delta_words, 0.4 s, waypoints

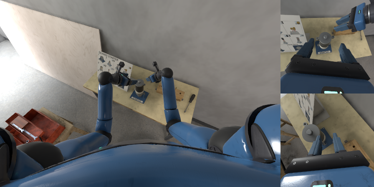R 76 647 532, -39 78 49, 79 1 61, 36. L -67 559 455, 50 67 55, 74 0 -68, 80. Base. Camera 922, 0 86 51, 100 0 0

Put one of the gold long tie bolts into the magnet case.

R right 133 down 54 away 8 tipnear 2 cw 8 tipright 2 close 3 L right 0 B500500500
